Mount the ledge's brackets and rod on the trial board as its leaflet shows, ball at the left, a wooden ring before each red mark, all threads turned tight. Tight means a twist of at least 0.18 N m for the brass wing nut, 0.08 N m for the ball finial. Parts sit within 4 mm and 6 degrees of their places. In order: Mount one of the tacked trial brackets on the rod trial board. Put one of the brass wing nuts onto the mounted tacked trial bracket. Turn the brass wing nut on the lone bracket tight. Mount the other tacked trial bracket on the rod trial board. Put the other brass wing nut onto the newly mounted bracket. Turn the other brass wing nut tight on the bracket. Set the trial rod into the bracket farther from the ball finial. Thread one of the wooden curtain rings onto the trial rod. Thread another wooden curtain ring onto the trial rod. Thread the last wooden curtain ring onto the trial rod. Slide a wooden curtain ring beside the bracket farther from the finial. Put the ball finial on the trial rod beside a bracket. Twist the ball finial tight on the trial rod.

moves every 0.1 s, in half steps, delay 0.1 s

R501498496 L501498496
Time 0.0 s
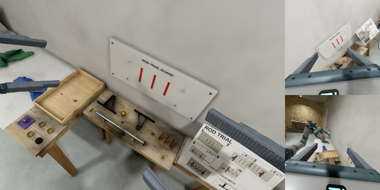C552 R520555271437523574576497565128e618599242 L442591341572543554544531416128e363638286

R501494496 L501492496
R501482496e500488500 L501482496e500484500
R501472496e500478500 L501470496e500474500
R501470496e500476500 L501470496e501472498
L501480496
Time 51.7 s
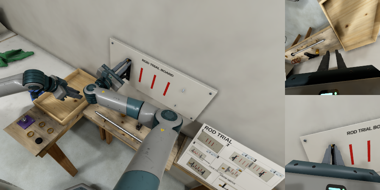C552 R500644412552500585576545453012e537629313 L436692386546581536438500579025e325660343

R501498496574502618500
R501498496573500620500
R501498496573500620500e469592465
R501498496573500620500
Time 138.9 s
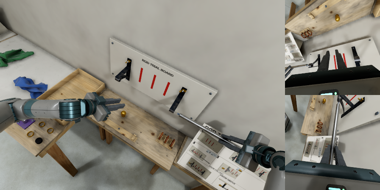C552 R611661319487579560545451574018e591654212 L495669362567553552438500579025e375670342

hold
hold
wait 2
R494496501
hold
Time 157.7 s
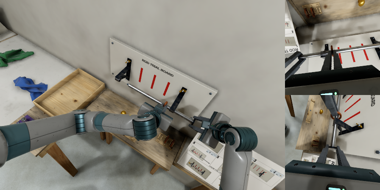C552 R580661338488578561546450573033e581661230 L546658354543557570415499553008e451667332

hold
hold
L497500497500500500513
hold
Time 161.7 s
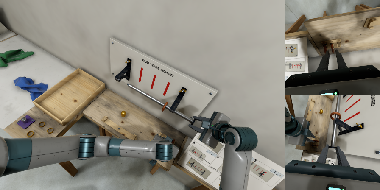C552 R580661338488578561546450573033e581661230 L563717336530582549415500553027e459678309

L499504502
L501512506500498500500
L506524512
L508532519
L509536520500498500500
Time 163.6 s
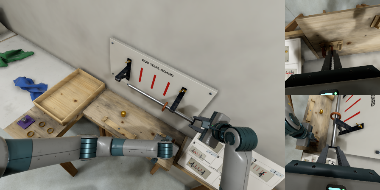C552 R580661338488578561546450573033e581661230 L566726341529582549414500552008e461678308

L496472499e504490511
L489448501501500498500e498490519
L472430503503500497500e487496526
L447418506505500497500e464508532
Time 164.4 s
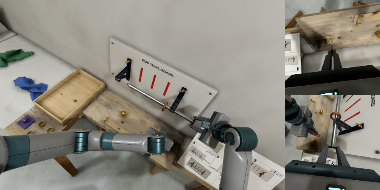C552 R580661338488578561546450573033e581661230 L553708343532579552415500552008e452679316

L377416529512498494500
L378414533512500494500
L379414539512500494500e410498551
L381414543513500493500e411490554
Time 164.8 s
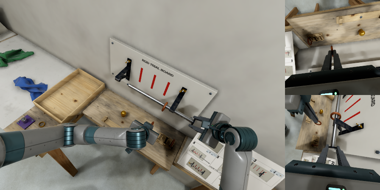C552 R580661338488578561546450573033e581661230 L534694347535574557415500552008e437682323

L381414546513498493500e412486555
L385412551513498493500e412482555
L387410555513498493500e412476555
L389410562513500493500
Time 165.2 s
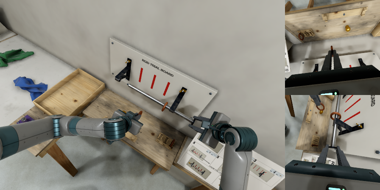C552 R580661338488578561546450573033e581661230 L515681355539568562415500552008e422681332

L392410565513500493500
L397412571513500493500
L404414572513500493500
L424424575511500493500e418454545
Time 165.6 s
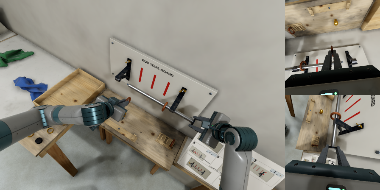C552 R580661338488578561546450573033e581660230 L498667366542562567415500553008e407676340

L449436577509500495500
L483456576
L508474573
L522486559
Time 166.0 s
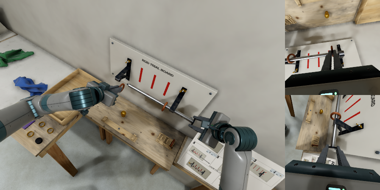C552 R580661338488578561546450573033e581661230 L491657378543558569415500553008e396669347

L522492543
L512494523
L505496509
hold
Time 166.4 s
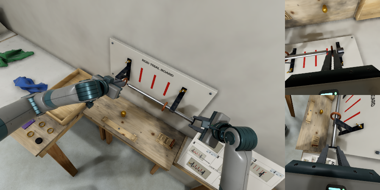C552 R580661338488578561546450574033e581661230 L494656385543557570415500553008e397667349

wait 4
L500500497
hold
hold
L504500495
L508500493
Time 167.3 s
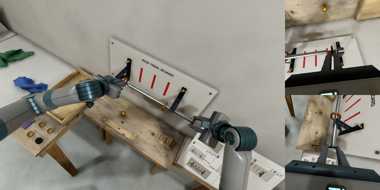C552 R580661338488578561546450574033e581661230 L495656385543557570415500553008e397667349

L518502487
L529502483
L545500472
L558498462e572504493
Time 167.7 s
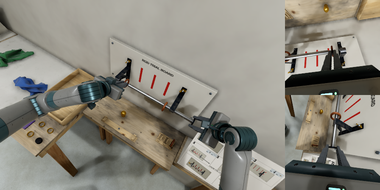C552 R580661338488578561546450573033e581661230 L497657384543557570415500553008e400668348

L576498450e590504490
L588498442e604502486
L597496437e614502479
L603496432e617500473
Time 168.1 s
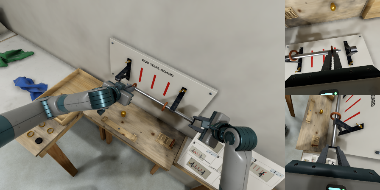C552 R580661338488578561546450574033e581661230 L508657377543557570415500552008e413668347

L603496432e617496469
L603498432e613494465
L594498437e600492465
L583498444e586492466
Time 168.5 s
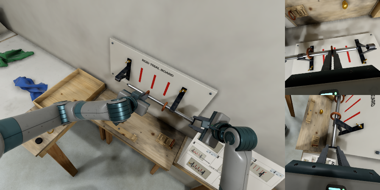C552 R580661338488578561546450574033e581661230 L525657367543557570415500552008e432668342

L562502458e561494472
L542504470
L522506482
L510506490
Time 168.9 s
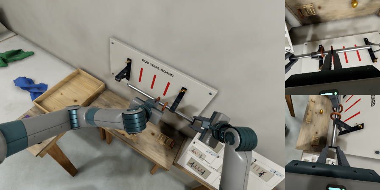C552 R580661338488578561546450573033e581661230 L537657359543557570415500552008e444667337

hold
hold
hold
L498500499500500500513
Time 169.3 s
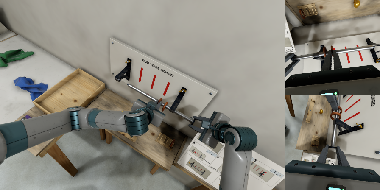C552 R580661338488578561546450573033e581660230 L539658358543557570415500553008e445668336

hold
hold
L496498499
hold
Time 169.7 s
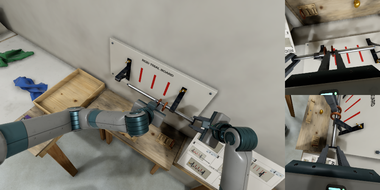C552 R580661338488578561546450574033e581661230 L539659358543557570415500552021e445668336

hold
L496496499
L492492491
L488486483
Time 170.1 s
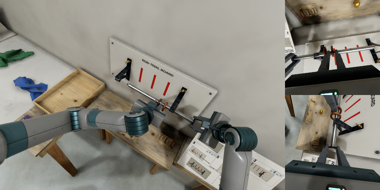C552 R580661338488578561546450573033e581661230 L539659358543557570415500552021e445668336

L484482469499500502500
L485486458496500502503
L502510450495500503500
L520540447491498505500
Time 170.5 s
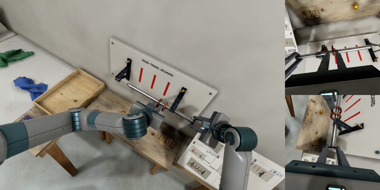C552 R580661338488578561546450573033e581661230 L537656353543558569415500553024e446668335

L541574448488498508500e531520455
L554596449485498509500e533522449
L561610449484500510500
L564614449483500509503
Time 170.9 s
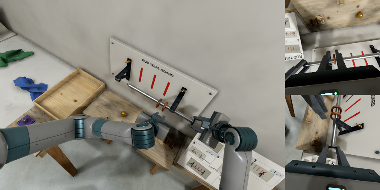C552 R580661338488578561546450573033e581660230 L544668345539564566414500552024e451671328

L567614449481500511500
L567614449481500511500
L567614449483500509500e541508443
L566616450483500509500
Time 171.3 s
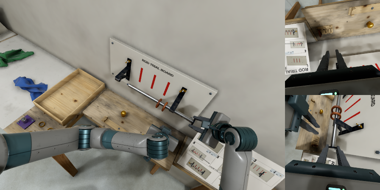C552 R580661338488578561546450573033e581661230 L555687337534573559414499551027e457674318

L563614453484500507500
L561610459484500507500
L552600473488500506500
L543588491489502504500
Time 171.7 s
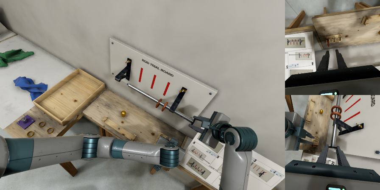C552 R580661338488578561546450573033e581661230 L566706330530580553414499550027e464675308

L529566505
L518544512
L507524511
hold
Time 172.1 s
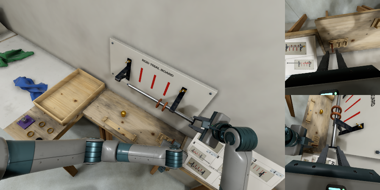C552 R580661338488578561546450573033e581661230 L571717330529582550414499551027e467674304

L499502502
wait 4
L497496500
hold
L496494502
hold
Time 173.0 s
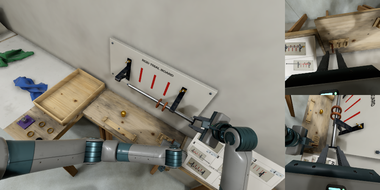C552 R580661338488578561546450573033e581660230 L572717330529582549414500551027e467674304

hold
hold
L499504502
L502512507
L506526515500502500500e504492508
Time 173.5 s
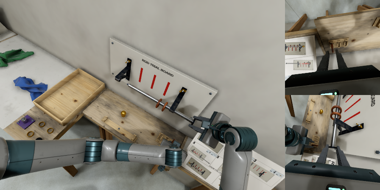C552 R580661338488578561546450573033e581660230 L571717331529582549414500551027e467674304

L508534522500504500500
L508538525500506500500
L508536522
L506528515
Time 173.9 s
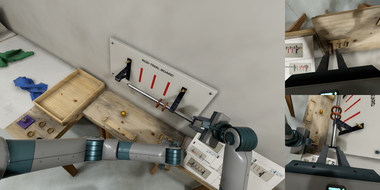C552 R580661338488578561546450573033e581661230 L573722334530582549415500553027e468673305

L504518508
L502508504
L499502502
hold
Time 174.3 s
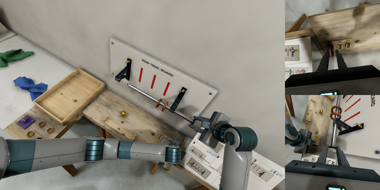C552 R580661338488578561546450573033e581661230 L574726336531582548416500554027e468673305

hold
L497498500500500500473
hold
hold
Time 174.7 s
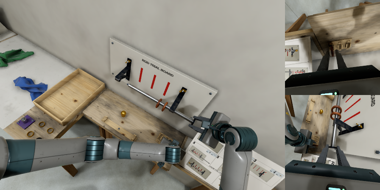C552 R580661338488578561546450573033e581661230 L574727336531582548416500554010e468673305

hold
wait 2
L497486497
L496472499
L487450500501500498500
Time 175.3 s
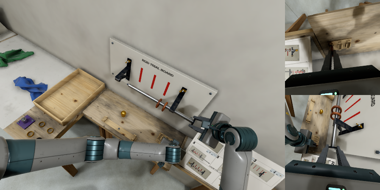C552 R580661338488578561546450573033e581661230 L574726336531582548416500554008e468673305

L473432504
L448420507505500497500
L423418513507500495500e441520545
L398420518509498495500e423528551
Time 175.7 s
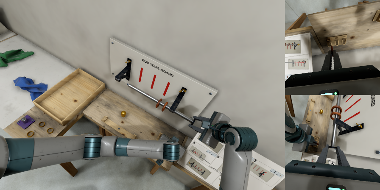C552 R580661338488578561546450573033e581661230 L570715337532581549416500554008e465674308

L384422523509498495500
L378424528511498496500
L377424529511498496500
L377424532512498494500e410514551
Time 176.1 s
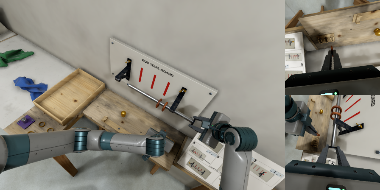C552 R580661338488578561546450573033e581661230 L552703340535577554416500554008e452679317

L378424538512498494500e411506554
L378422543512498494500e411500557
L380422545511498493500e413496554
L382422549511498493500e412492552
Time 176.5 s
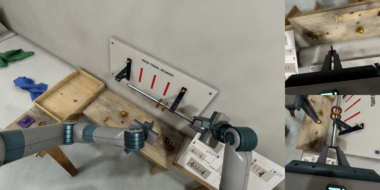C552 R580661338488578561546450573033e581660230 L533691347537572559416500554008e437681325

L385422551511498493500e412486552
L385420557512498494500
L388420559512498494500
L390420563512498494500
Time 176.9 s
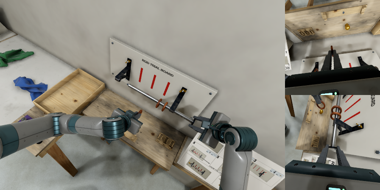C552 R580661338488578561546450573033e581661230 L515678355540567563415500553008e422679333

L392420567512498494500
L395420570511498493500e400460551
L404422572511500493500
L424432575509500495500
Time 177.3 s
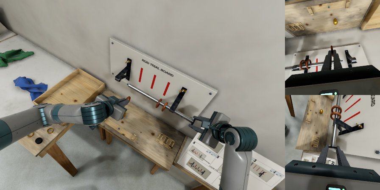C552 R580661338488578561546450573033e581661230 L498666366542561567415500553008e407675341

L452446576508500496500
L486462576
L511476570504498498500
L521486557
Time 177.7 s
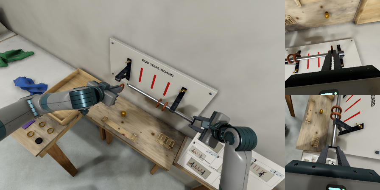C552 R580661338488578561546450573033e581660230 L491657378543558569415500553008e395668347

L519494541
L512494523
L505496509
hold
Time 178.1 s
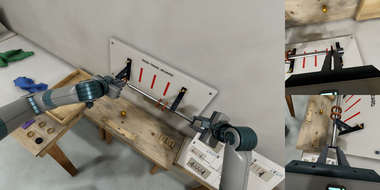C552 R580661338488578561546450574033e581660230 L494656385543557570415500552008e397666349

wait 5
L500500497
hold
hold
hold
L502498494
R498500499 L508498491500502500500
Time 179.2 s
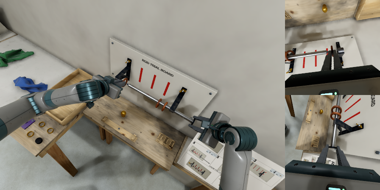C552 R580661338488578561546450574033e581660230 L495657385543557570415500552008e397666349

L518496487
L528496481e532498502
L533494478
L534494476
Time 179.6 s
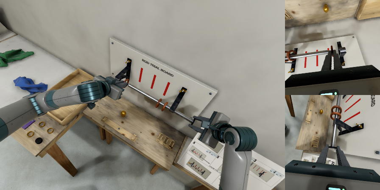C552 R580661338488578561546450573033e581661230 L497656384543557570415500553008e400666349

R494500501 L529490480
R489500504 L522488482
R478500511 L514488488
R469498516 L508490491
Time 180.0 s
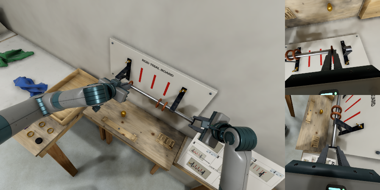C552 R580661338488578561546450573033e581661230 L502655381543557570415500553008e406666349

R464498520
R463498521
R468500518
R477500512
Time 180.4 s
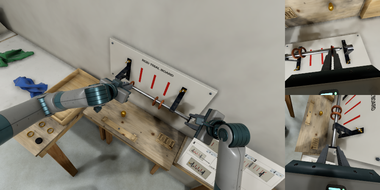C552 R575661341488578561546450574033e579661234 L504655380543557569415500553008e408666349

hold
R493500502
hold
hold
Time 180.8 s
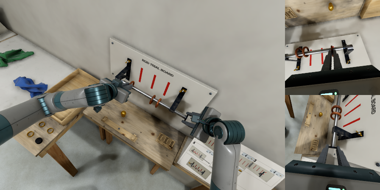C552 R573661343488578561546450574033e578661235 L504654379543557569415500553008e408666349

hold
R494500501
hold
R493500502 L498496499
R493500502
R489500504
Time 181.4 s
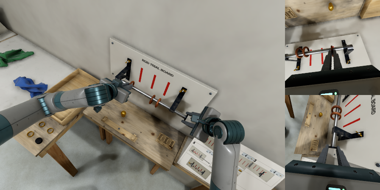C552 R572661343488578561546450574033e578661236 L504654380543557569415500553008e408666349

R485500506
R483500509
R480500509
R478500511
